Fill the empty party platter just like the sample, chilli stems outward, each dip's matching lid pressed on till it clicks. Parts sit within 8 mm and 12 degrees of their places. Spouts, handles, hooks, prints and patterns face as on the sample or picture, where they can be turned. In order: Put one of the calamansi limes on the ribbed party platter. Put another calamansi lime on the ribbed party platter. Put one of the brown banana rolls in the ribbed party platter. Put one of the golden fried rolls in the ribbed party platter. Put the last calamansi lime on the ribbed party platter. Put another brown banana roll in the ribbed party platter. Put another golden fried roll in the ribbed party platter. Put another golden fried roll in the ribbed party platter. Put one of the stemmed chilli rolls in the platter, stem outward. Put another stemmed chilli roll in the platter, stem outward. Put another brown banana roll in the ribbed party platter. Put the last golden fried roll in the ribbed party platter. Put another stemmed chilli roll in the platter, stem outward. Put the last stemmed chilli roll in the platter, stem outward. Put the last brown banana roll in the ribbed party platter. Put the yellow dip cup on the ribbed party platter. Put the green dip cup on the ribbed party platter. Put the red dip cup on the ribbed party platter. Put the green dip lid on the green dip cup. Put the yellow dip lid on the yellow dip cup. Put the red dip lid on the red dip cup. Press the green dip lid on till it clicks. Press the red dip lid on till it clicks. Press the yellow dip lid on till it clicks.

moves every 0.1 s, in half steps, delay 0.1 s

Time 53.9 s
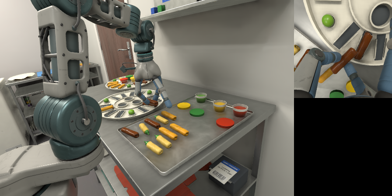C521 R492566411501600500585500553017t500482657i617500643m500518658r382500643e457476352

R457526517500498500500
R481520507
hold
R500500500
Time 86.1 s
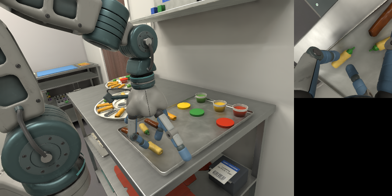C521 R494571348499600501579500561025t500478657i624500639m500522657r376500638e441474311

R500516500505500503500
R500512500
R500510500502500501500
hold
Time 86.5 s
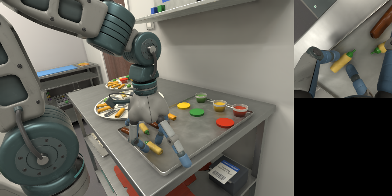C521 R494574348497600504579500561025t500478657i624500639m500522657r376500638e443474312

hold
hold
R501500498t500505500m500496500
hold
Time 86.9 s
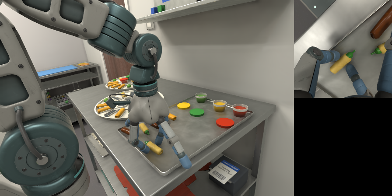C521 R495575348497600504579500561024t500479657i624500639m500522657r376500638e443474312

R499498497t500505500m500495500
Rt500505500m500495500
R500500500t500502499m500497499r501500501
Ri498500501r503500503
